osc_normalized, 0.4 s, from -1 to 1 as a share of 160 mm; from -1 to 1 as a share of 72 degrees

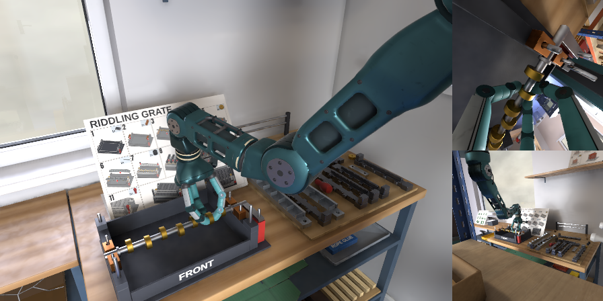R 374 265 76, -48 -24 -84, -80 -27 54, 16, tips 0 -21 152, 12 7 150, -12 7 150. Base. Camera -205 324 562, 87 -15 -46, -18 -98 -1

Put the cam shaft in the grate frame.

[0.000, 0.000, -0.010, 0.000, 0.000, 0.000, 0.95, 0.000, -0.159, 0.099, 0.081, 0.106, 0.069, -0.094, 0.116, 0.082, 0.000, 0.000, 0.000]
